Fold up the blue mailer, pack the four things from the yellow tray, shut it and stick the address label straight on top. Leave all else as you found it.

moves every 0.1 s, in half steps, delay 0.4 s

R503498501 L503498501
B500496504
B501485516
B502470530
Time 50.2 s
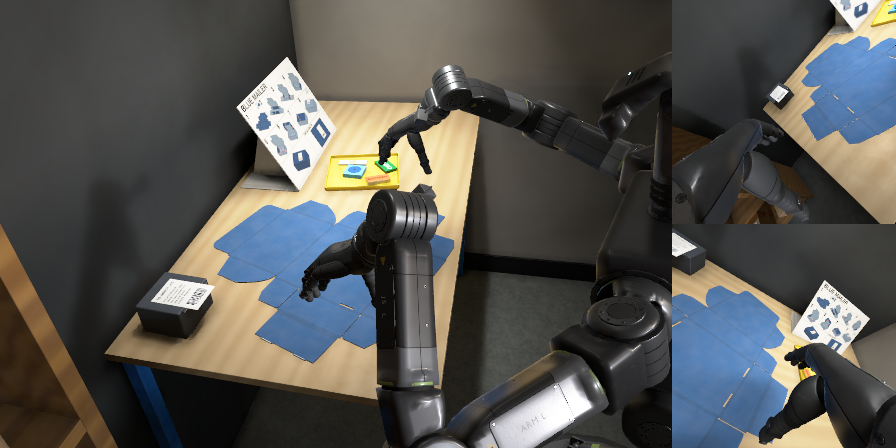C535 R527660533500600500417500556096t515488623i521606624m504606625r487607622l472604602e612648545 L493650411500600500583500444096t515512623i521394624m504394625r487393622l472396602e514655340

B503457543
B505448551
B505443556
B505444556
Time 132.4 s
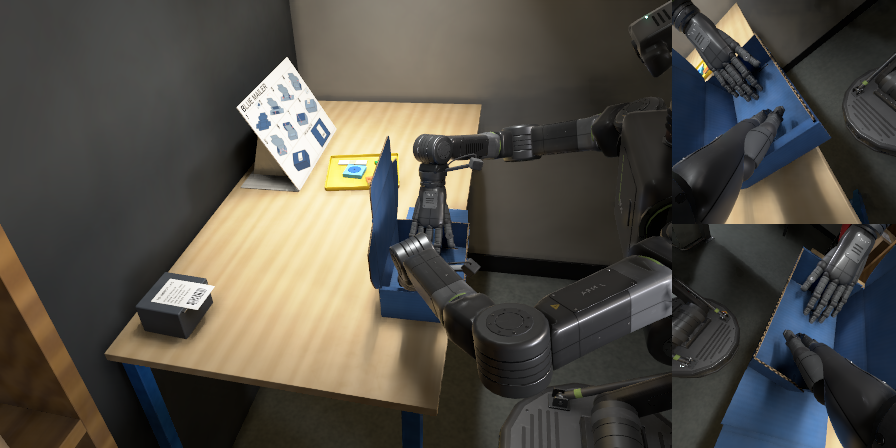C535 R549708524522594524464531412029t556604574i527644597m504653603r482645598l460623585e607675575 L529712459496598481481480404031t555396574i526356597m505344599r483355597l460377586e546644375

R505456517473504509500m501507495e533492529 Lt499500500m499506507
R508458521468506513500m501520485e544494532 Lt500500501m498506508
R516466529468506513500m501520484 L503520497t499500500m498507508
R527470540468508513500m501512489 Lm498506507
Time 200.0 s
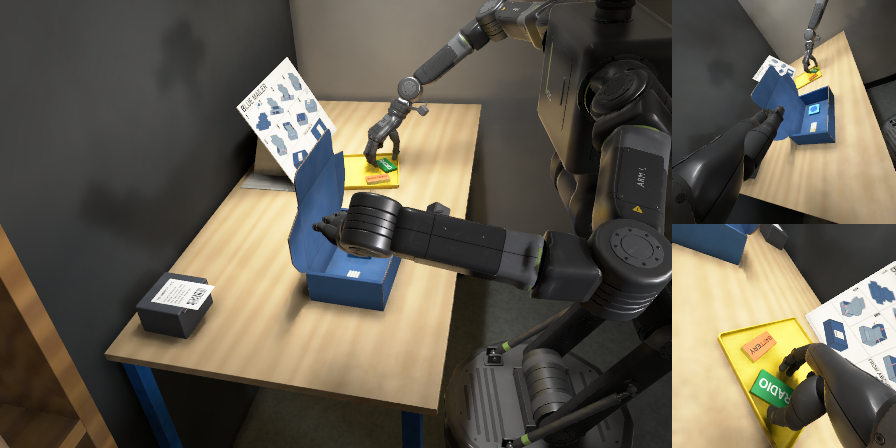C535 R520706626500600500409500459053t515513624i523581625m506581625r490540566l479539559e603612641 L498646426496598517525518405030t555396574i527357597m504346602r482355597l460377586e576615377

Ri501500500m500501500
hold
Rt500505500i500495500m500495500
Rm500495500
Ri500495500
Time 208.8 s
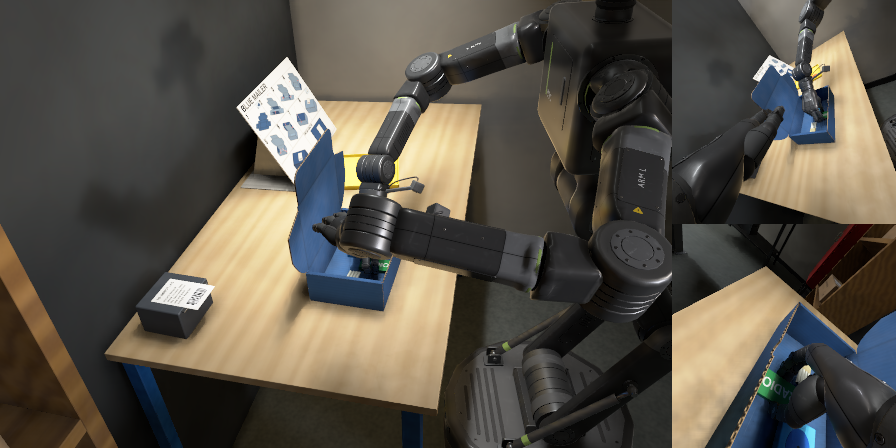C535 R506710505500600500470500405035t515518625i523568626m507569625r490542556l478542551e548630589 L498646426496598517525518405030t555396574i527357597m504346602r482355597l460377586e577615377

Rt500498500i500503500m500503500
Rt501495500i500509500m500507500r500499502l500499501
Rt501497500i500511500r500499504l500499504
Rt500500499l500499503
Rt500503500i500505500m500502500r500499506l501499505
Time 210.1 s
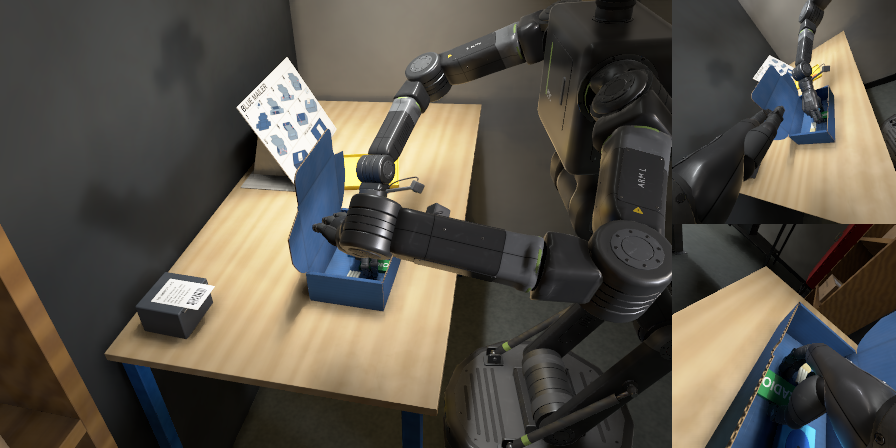C535 R506710505500600500470500405048t515516625i524580626m506578625r490540566l478540558e548630589 L498646426496598517525518405030t555396574i527357597m504346602r482355597l460377586e577615377

R500428502
R500406502i500501500
R508406513500498500500e494444529
R519424532500496500500
R531448558500494498500
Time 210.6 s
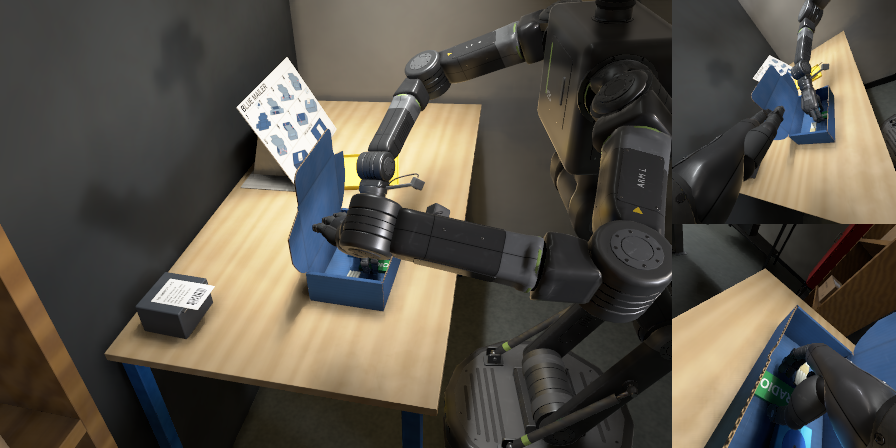C535 R506706505500600500470500405050t515514625i524579625m506579625r490540566l479539559e548628590 L498646426496598517525518405030t555396574i527357597m504346602r482355597l460377586e577615377

R542476581500490498500
R548492594500488500500
R551498600500486500500e558492581
R549498600500486498500e561490574
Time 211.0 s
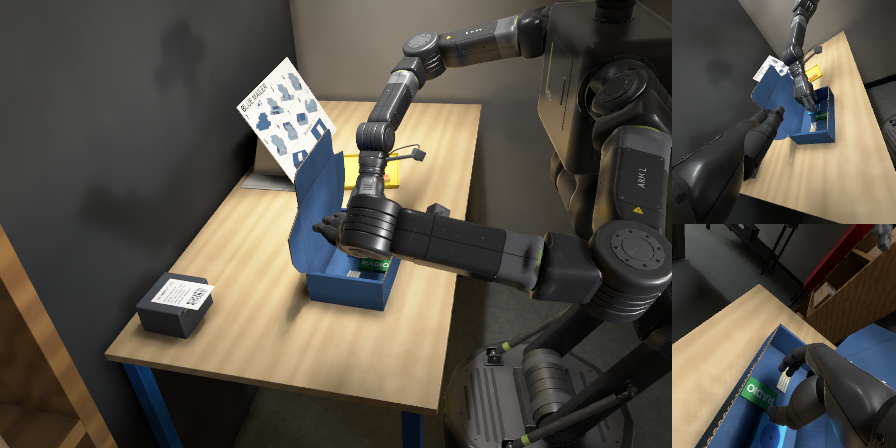C535 R507688507500600500471500404051t515514625i524580625m506580625r490540566l479539559e548617597 L498646426496598517525518405030t555396574i527357597m504346602r482355597l460377586e577615377

R547500600500486498500e564492568
R545498601500486498500e570492565
R541498601500486498500e571492559
R527498603500486500500e566488549
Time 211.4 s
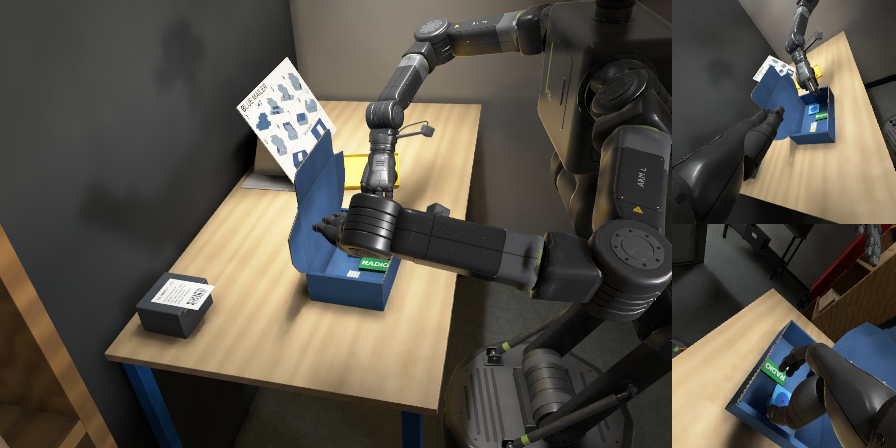C535 R516685526500600500479500402051t515514625i524580625m506580625r490540566l479539559e558615614 L498646426496598517525518405030t555396574i527357597m504346602r482355597l460377586e577615377

R511498607500486500500
R491496608502486500500
R477498604502486498500
R464498604502488498500
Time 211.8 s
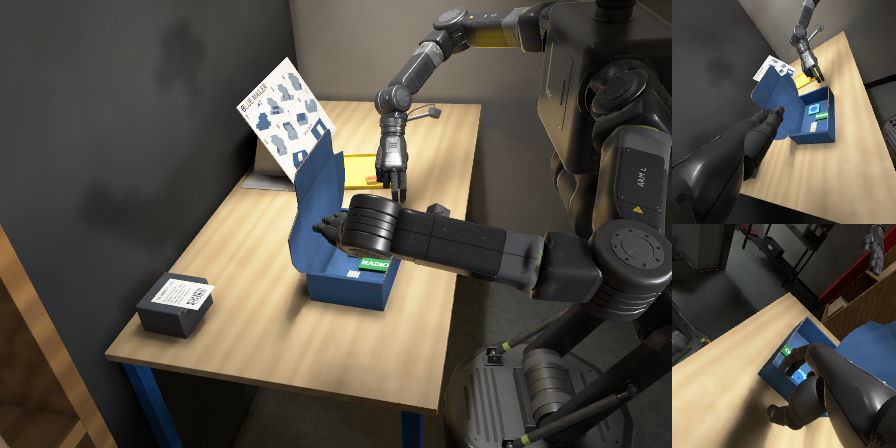C535 R525685547500600500489500401051t515514625i524580625m506580625r490540566l479539559e572613627 L498646426496598517525518405030t555396574i527357597m504346602r482355597l460377586e576615377

R460496601500488500500
R460496601500488500500
R462498602500488500500e480498491
R470498603502486500500e478496489
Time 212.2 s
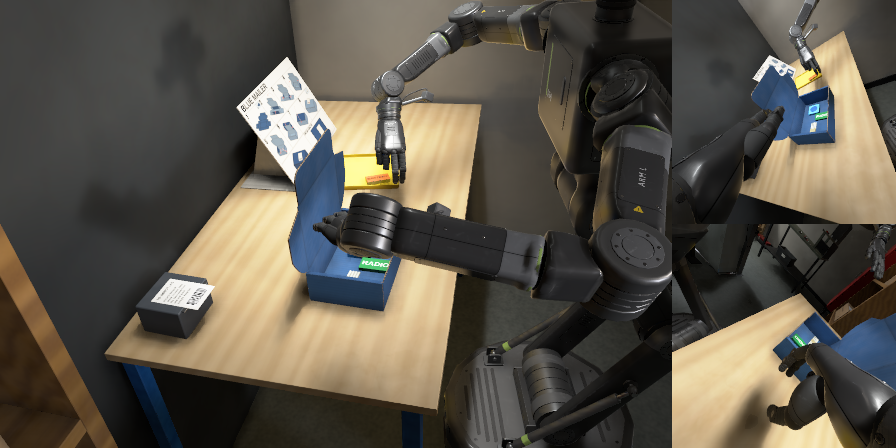C535 R524684569500600500499500400051t515514625i524580625m506580625r490540566l479539559e582612633 L498646426496598517525518405030t555396574i527357597m504346602r482355597l460377586e576615377

R479496606502486500500e480498489
R489496576502490500500
R497496537
hold
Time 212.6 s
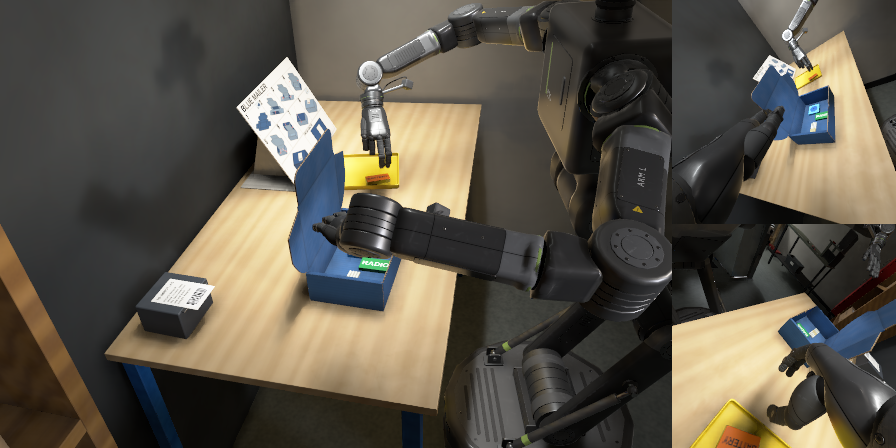C535 R516684590501600499507499400051t515514625i524580625m506580625r490540566l479539559e581613633 L498646426496598517525518405030t555396574i527357597m504346602r482355597l460377586e576615377

hold
R502498500
R500508502t500502500m500499500
R501544504t500501500i500499500
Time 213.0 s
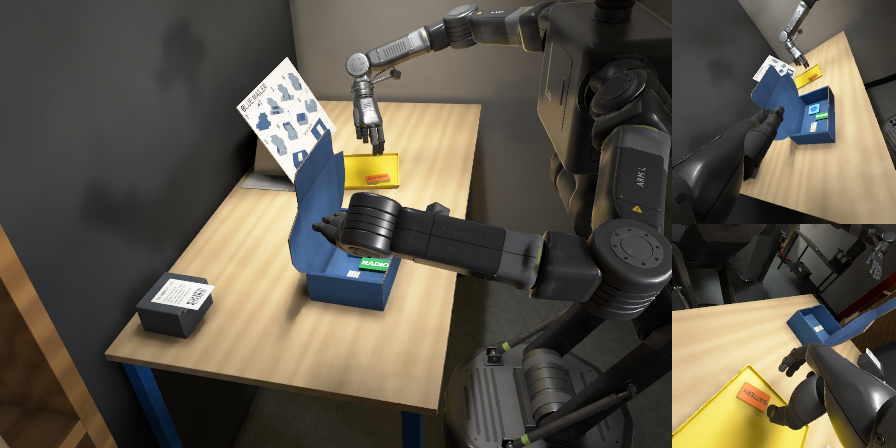C535 R513684606501600500514500401051t515514625i524580625m506580625r490540566l479539559e578613631 L498646426496598517525518405030t555396574i527357597m504346602r482355597l460377586e576615377

R503580504
R504590501
R502574502
R502558500500498502500
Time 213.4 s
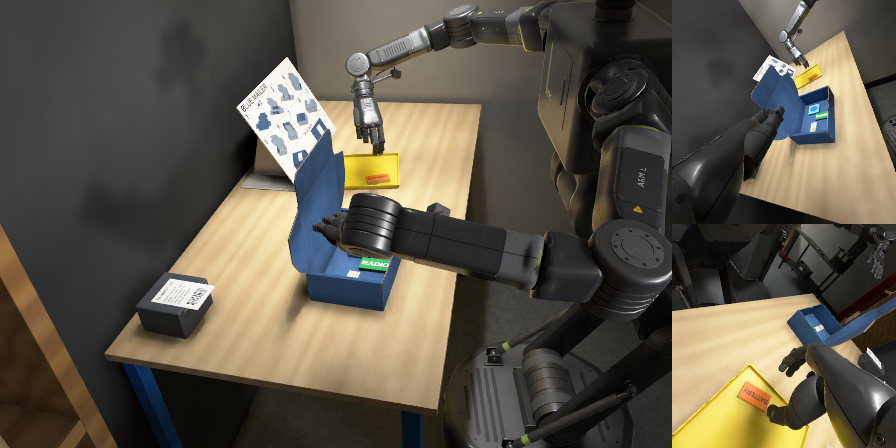C535 R513684606501600500514500401051t515514625i524580625m506580625r490540566l479539559e578613631 L498646426496598517525518405030t555396574i527357597m504346602r482355597l460377586e576615377

R502548500e483520480
R502536500
R502524500
R502512500
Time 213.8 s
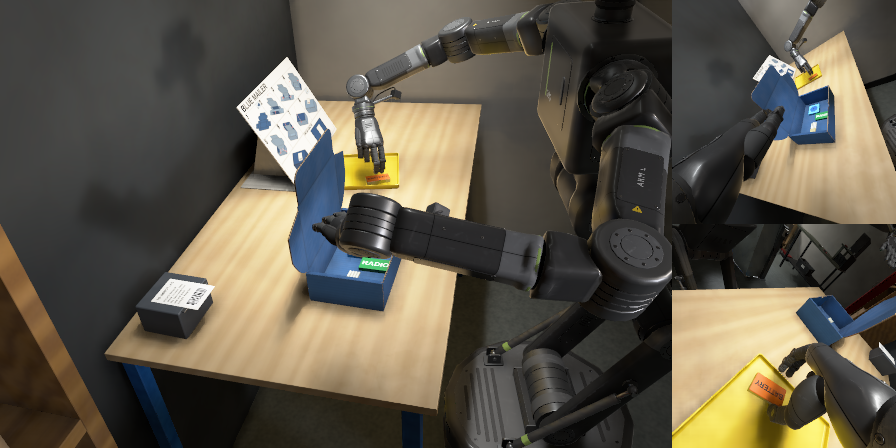C535 R513699607501600500514500401049t515515625i524579625m506579625r490540566l479539559e574621626 L498646426496598517525518405030t555396574i527357597m504346602r482355597l460377586e576615377

hold
hold
Rm500502501
hold
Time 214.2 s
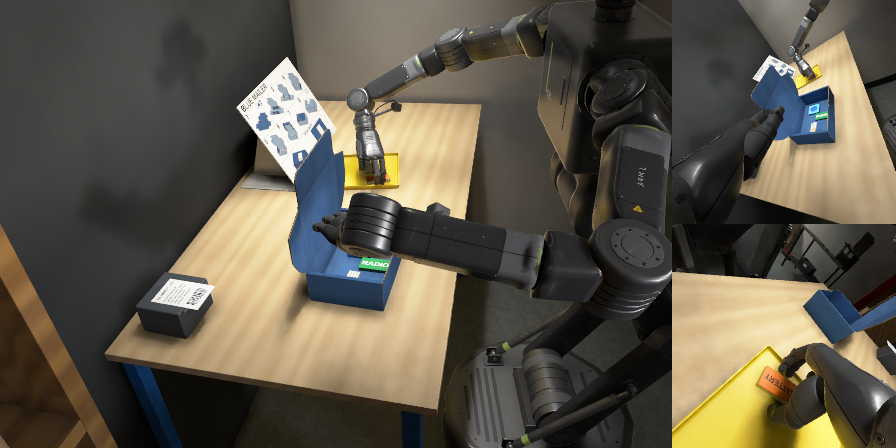C535 R513709607500600500515500401049t515515625i524579625m506578625r490540566l479539559e572625623 L498646426496598517525518405030t555396574i527357597m504346602r482355597l460377586e577615377

R502502502m499503501
R503500504t499500500
R503500504
R500502502
Rm500502500
hold
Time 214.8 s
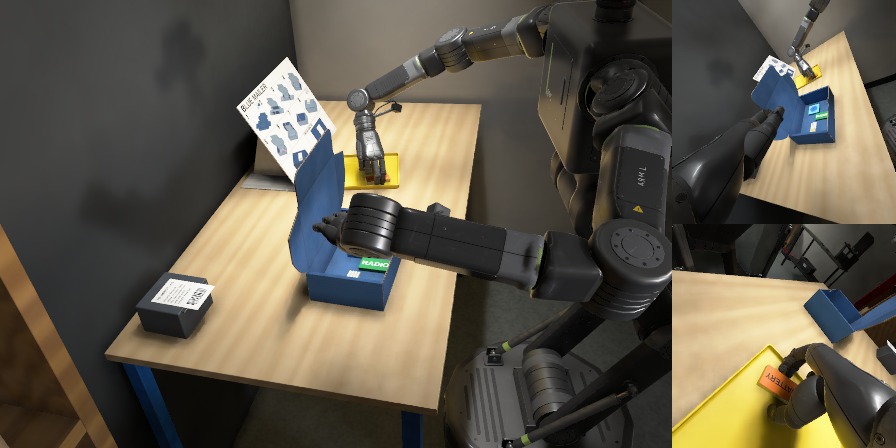C535 R513709607500600500515500401048t515515625i524579625m506578625r490540566l479539559e572625623 L498646426496598517525518405030t555396574i527357597m504346602r482355597l460377586e576615377

hold
Rt500503500i500497500m500498501
Rt500505500i500495500m500496500
Ri500495500m500495500
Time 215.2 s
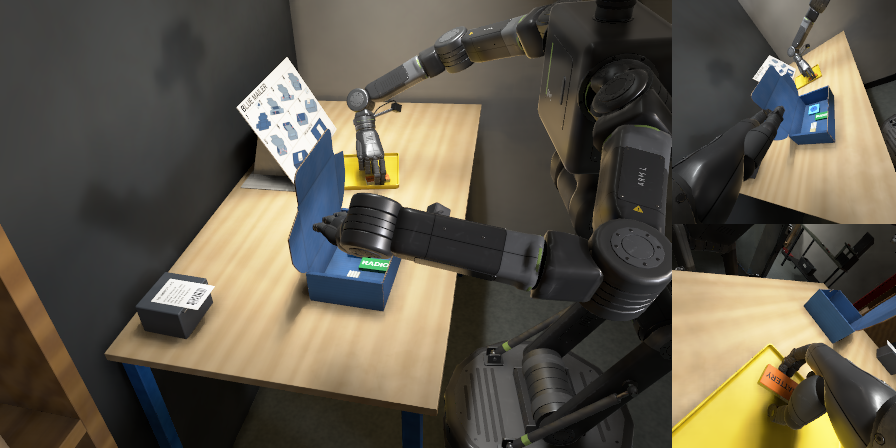C535 R513709607500600500515500401049t515515625i524579625m506579625r490540566l479539559e571625623 L498646426496598517525518405030t555396574i527357597m504346602r482355597l460377586e576615377

R502502502t500505500i500495500m500495500
Rt500505500i500495500m500495500
Ri500495500m500495500
Rt500506500i500495500m500495500
Ri500495500m500495500
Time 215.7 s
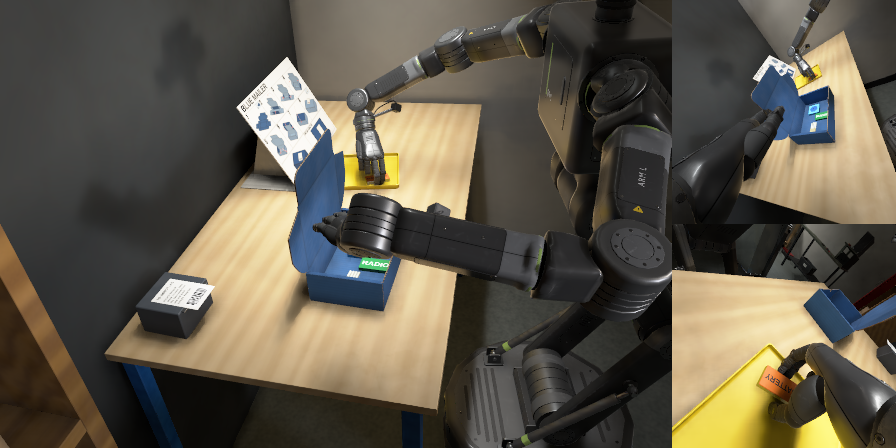C535 R513709607500600500515500401042t515518625i524574625m506575625r490540566l479539559e571625623 L498646426496598517525518405030t555396574i527357597m504346602r482355597l460377586e576615377

Rt500507499i500495500m500495500
Rt500504499i500499500m500499500
Rt501509498i499498499m500498499r500500498l500500499
Rt501513497i499496498m500496498r500500497l500500497
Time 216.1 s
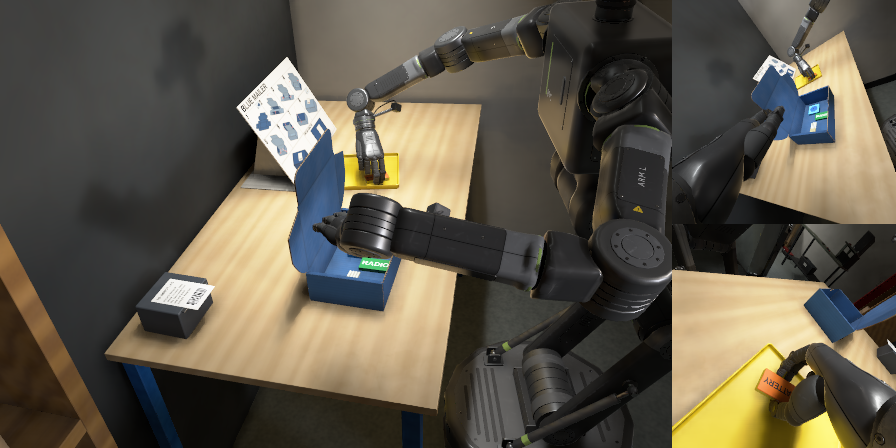C535 R513709607500600501515501401034t515520625i524569625m506570625r490540566l479539559e571625623 L498646426496598517525518405030t555396574i527357597m504346602r482355597l460377586e576615377

Rt501514497i499495498m500495498r500500497
Ri499494499r500500497l501501497
Rr500500497
Rr500500497l501501498
Rr500500497l500500498
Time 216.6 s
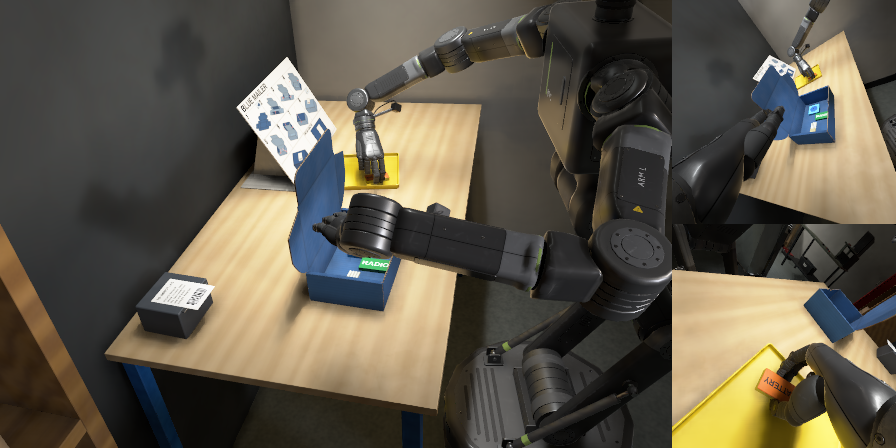C535 R513709607500600500515500401031t515522624i524568625m506568625r490540565l479539558e571625623 L498646426496598517525518405030t555396574i527357597m504346602r482355597l460377586e576615377

hold
R504498497r500501497l500500498
R503490495
R504472497
R502450500r499501499l500501499
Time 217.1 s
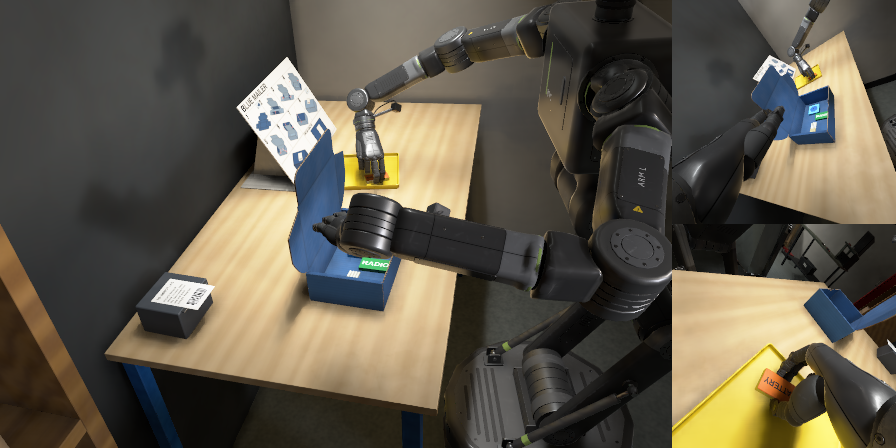C535 R513709607500600500515500401030t515522624i523568625m506568625r490540560l479540554e571625623 L498646426496598517525518405030t555396574i527357597m504346602r482355597l460377586e576615377

R502438500
R501434496
R504446469500504500500r500501499l500501499
R506462428500508500500e514478516
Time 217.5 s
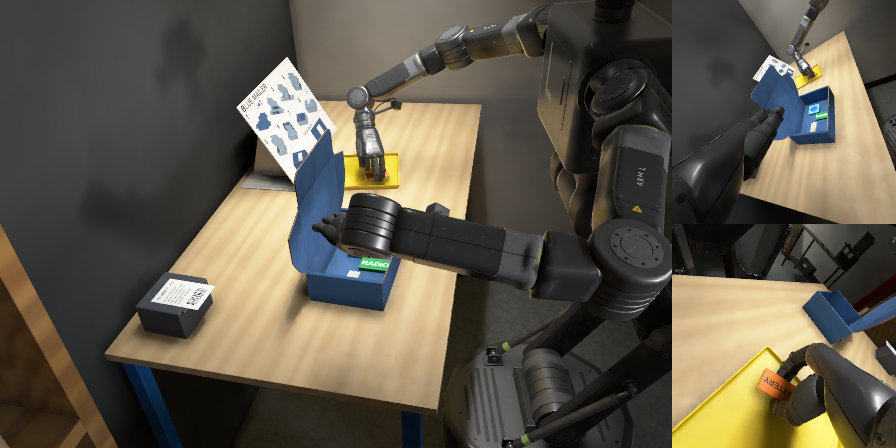C535 R513706607500600501515501401030t515523624i523568625m506568625r490541557l479540552e572624624 L498646426496598517525518405030t555396574i527357597m504346602r482355597l460377586e576615377

R514472403498512500500e512480514
R523470396498512500500
R530464401500512500500
R534462400500510500500
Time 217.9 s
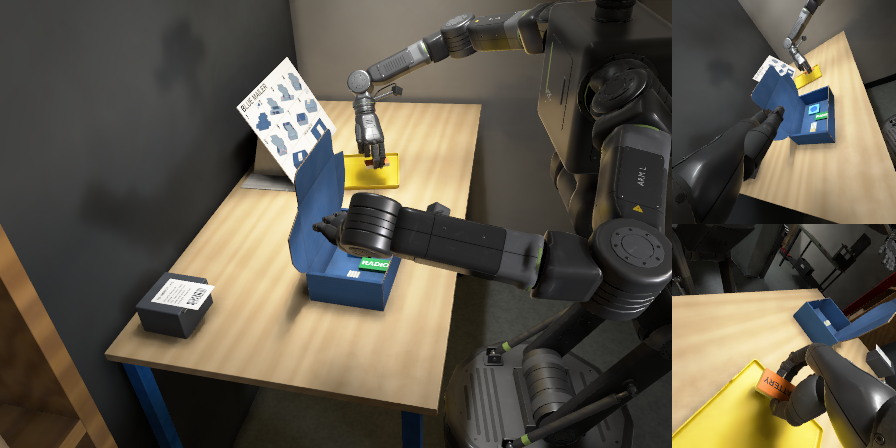C535 R513695602500600501513501401030t515523624i523568625m506568625r490542556l478542551e576618629 L498646426496598517525518405030t555396574i527357597m504346602r482355597l460377586e577615377

R537462404498510500500
R535462402498510500500e498484502
R532464400498512500500e487484496
R526464397498512500500e474486488
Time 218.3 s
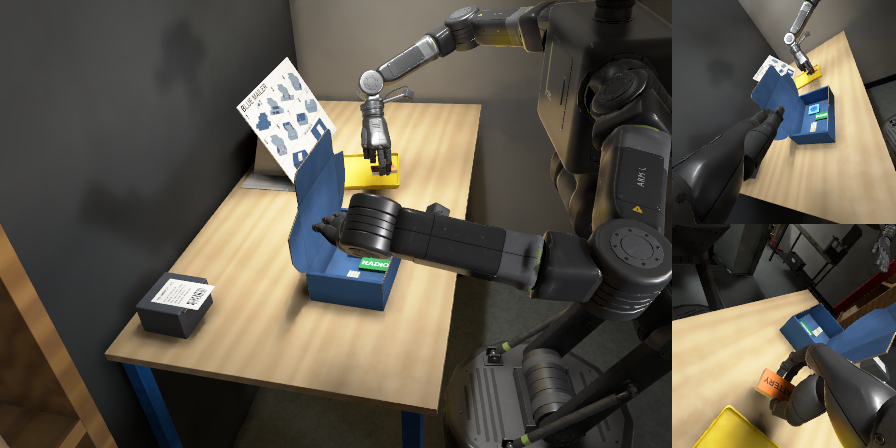C535 R517689583500600501506501400030t515523624i523568625m506568625r490542556l478542551e579614631 L498646426496598517525518405030t555396574i527357597m504346602r482355597l460377586e576615377

R516470397498512498500e460490477
R503478396500512498500
R489486394500512500500
R477494394498512500500
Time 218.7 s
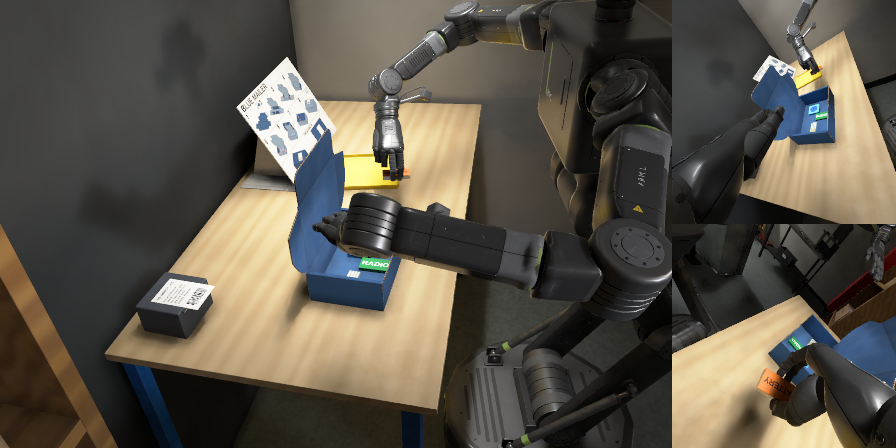C535 R524681560500600501497501400030t515523624i523568625m506568625r490542556l478542551e579611632 L498646426496598517525518405030t555396574i527357597m504346602r482355597l460377586e576615377

R469500397498512500500e430504433
R467504400500512502500t500512497i500494498m500494498r500501500e433502429
R466508402500512502500e436504420
R464510402498512500500
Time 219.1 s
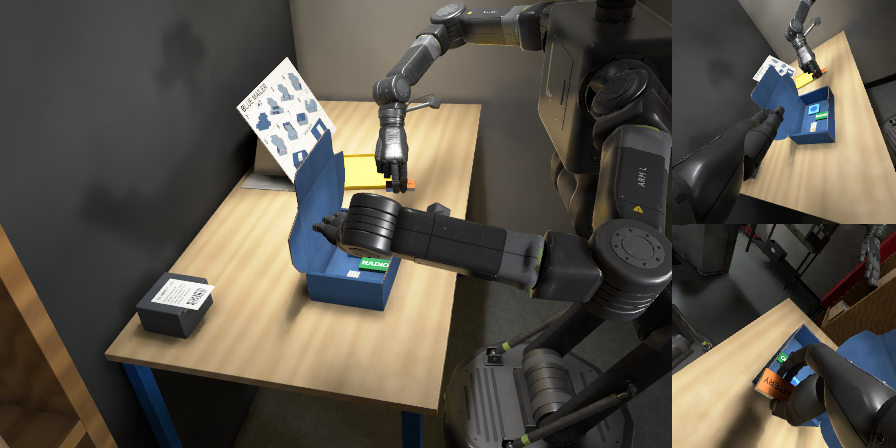C535 R524677537501600501489501401030t515523624i523568625m506568625r490542556l478542551e568610625 L498646426496598517525518405030t555396574i527357597m504346602r482355597l460377586e576615377

R460512403498512502500
R458516407500512502500
R455520409500512502500
R451524410498510502500e467518400
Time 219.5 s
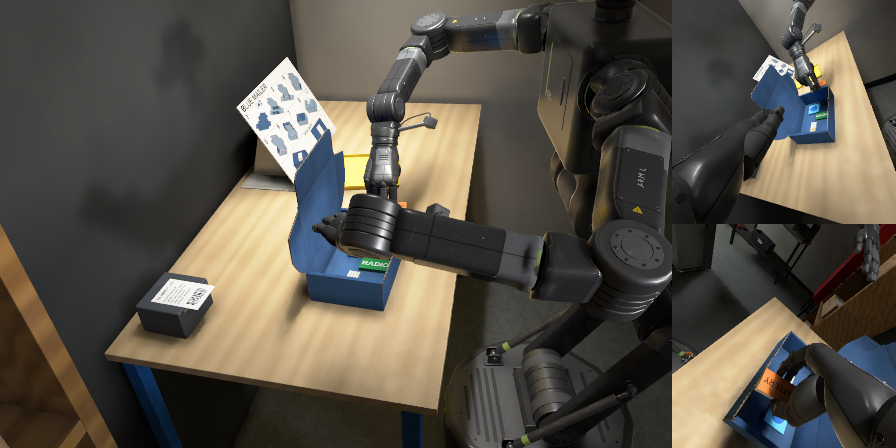C535 R516679516501600501480501402030t515523624i524568625m506568625r490543556l478542551e553611609 L498646426496598517525518405030t555396574i527357597m504346602r482355597l460377586e576615377

R460518435498508502500
R482508470
hold
hold
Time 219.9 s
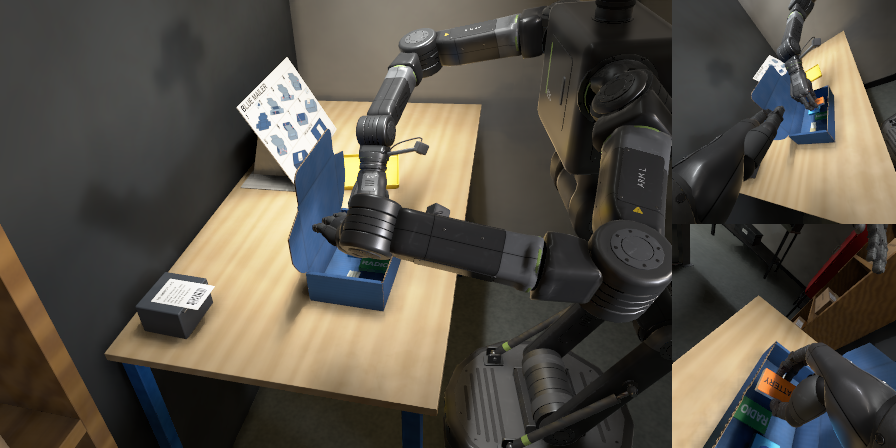C535 R507683495501600500472501404030t514522624i524568625m507568625r490543556l478542551e544615590 L498646426496598517525518405030t555396574i527357597m504346602r482355597l460377586e577615377

hold
hold
R500504502t502512498
R500536502
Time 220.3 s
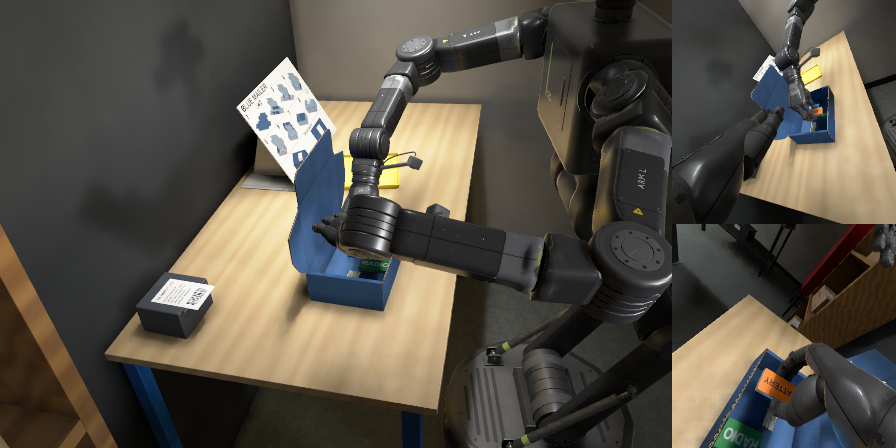C535 R503685489501600500470500405030t514523624i524568625m507568625r490543556l478542551e541616580 L498646426496598517525518405030t555396574i527357597m504346602r482355597l460377586e577615377

R502568502
R504580501
R502574502
R502562502
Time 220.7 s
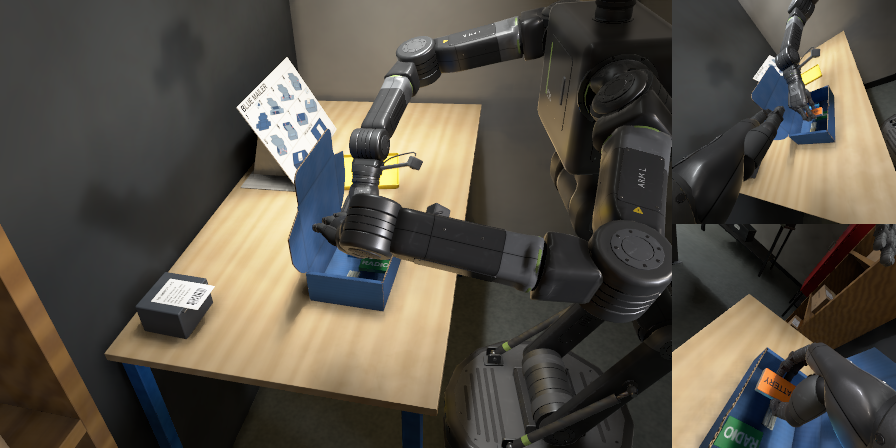C535 R502686489500600500470500405030t515522624i524568625m507568625r490543556l478542551e541617580 L498646426496598517525518405030t555396574i527357597m504346602r482355597l460377586e577615377

R502550502e508526483
R502536502
R503524504
R502510502
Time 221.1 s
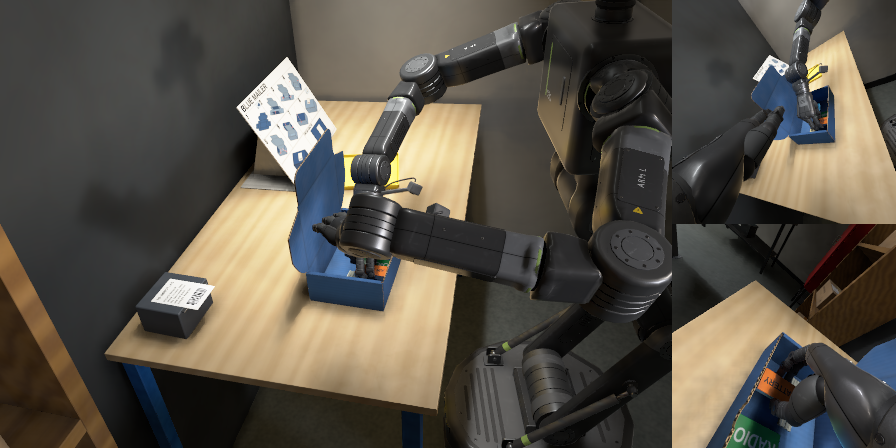C535 R502703489501600500470500405030t515522624i524568625m507568625r490543556l478542551e544626577 L498646426496598517525518405030t555396574i527357597m504346602r482355597l460377586e577615377

R502502502
R502502502
hold
hold
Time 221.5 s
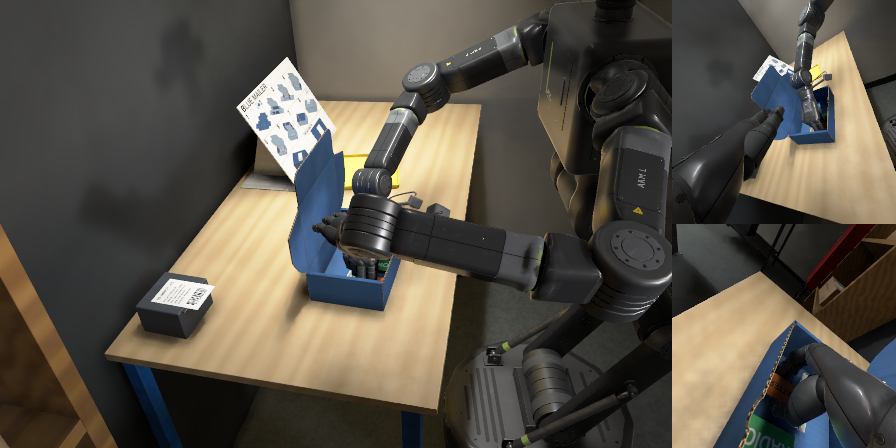C535 R502710489500600500470500405030t516522624i524568625m506568625r490543556l478542551e545631574 L498646426496598517525518405030t555396574i527357597m504346602r482355597l460377586e577615377

R502498502
hold
hold
hold
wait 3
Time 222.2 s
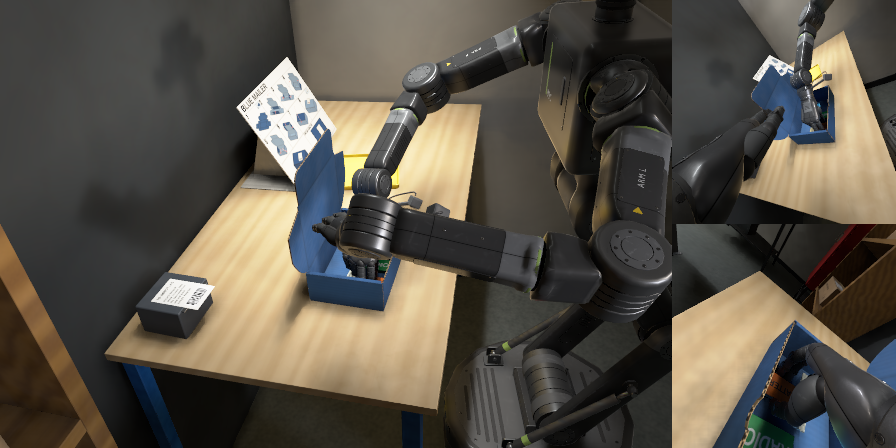C535 R502710489500600500470500405030t516522624i524568625m506568625r490543556l478542551e545631574 L498646426496598517525518405030t555396574i527357597m504346602r482355597l460377586e576615377

hold
Rt500509499i500496500m499496499
Rt500502500i500499500m500499500
Rt500499500i500501500m500501500
Rt500498500m500501500
Rt500498500i500502500m500502500
Rt500497500i500502500m500502500
Rt500495500i500504500m500504500
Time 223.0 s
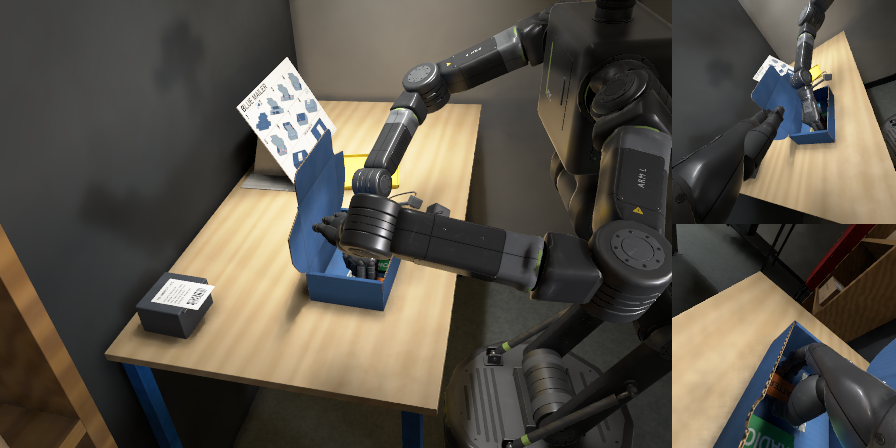C535 R503710489500600500470500405031t515522625i524568625m506569625r490543556l478542551e545631574 L498646426496598517525518405030t555396574i527357597m504346602r482355597l460377586e577615377

hold
Rt500496500
hold
hold
hold
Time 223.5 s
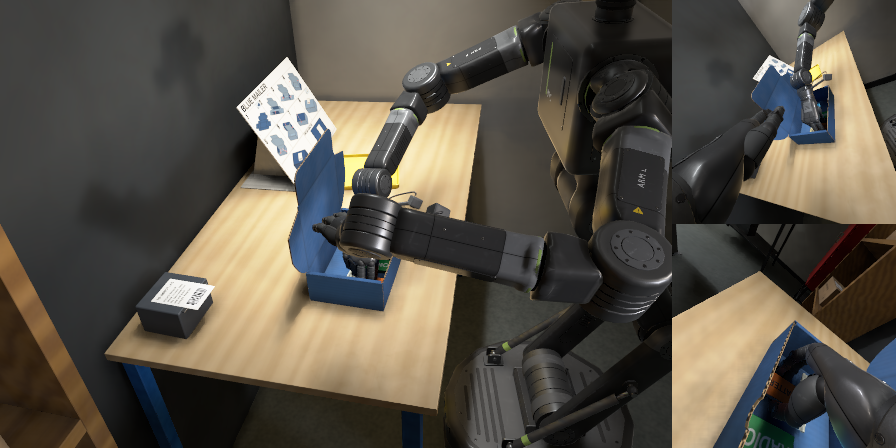C535 R503710489500600500470500405038t515519624i524572625m506572625r490543556l478542551e545631574 L498646426496598517525518405030t555396574i527357597m504346602r482355597l460377586e577615377

R502472502
R502442502
R500414502500500500500t500502500i500501500m500501500r500499502l500498503
R502398502r500498506e483440521
R503388504t500503500m500501500r500499505l501498506e485432522
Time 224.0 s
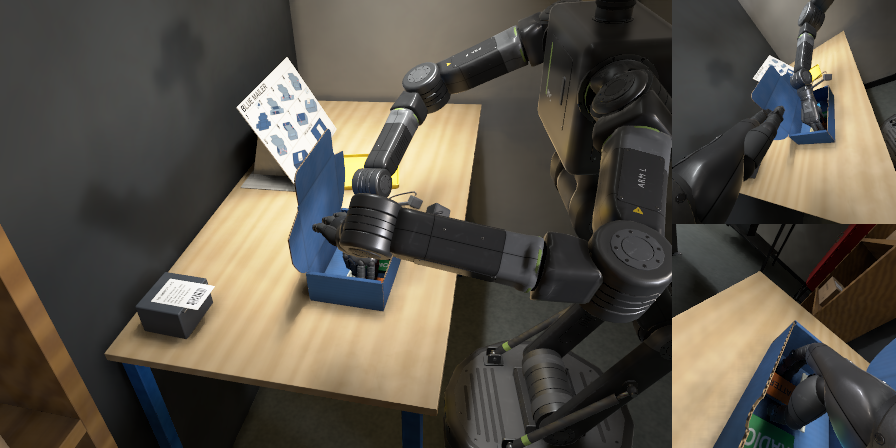C535 R503710489500600500470500405043t515516624i524573625m506573625r490543556l478542551e545631574 L498646426496598517525518405030t555396574i527357597m504346602r482355597l460377586e576615377

R503388510500502500500i499501500l500500504e490434526
R506392525498508500500r500500502l500500502e498438541
R508400543496512503500r500500502l500500502e506442554
R510406559495516505500r500500502e518444572
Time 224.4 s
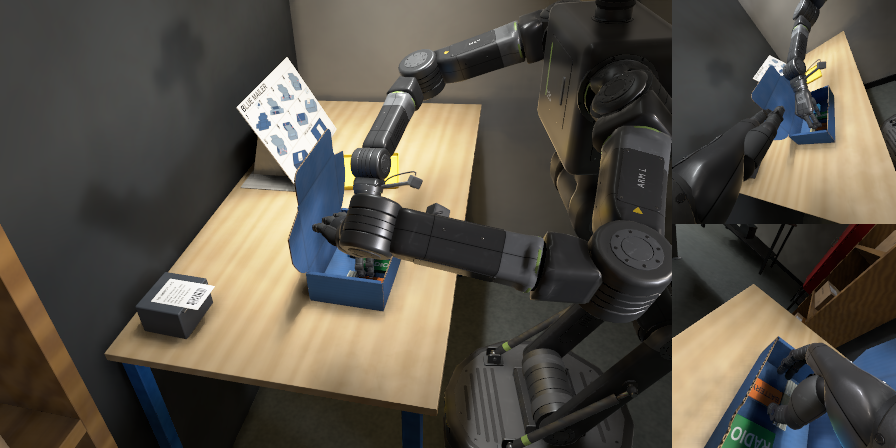C535 R502694489500600500470500405043t515516624i524574625m506574625r490541559l478540553e542622579 L498646426496598517525518405030t555396574i527357597m504346602r482355597l460377586e577615377

R512414571495520505500r500500502
R516426581493522505500l501500501
R515432591493524507500r500499501
R518442594493526507500r500499501l500500501
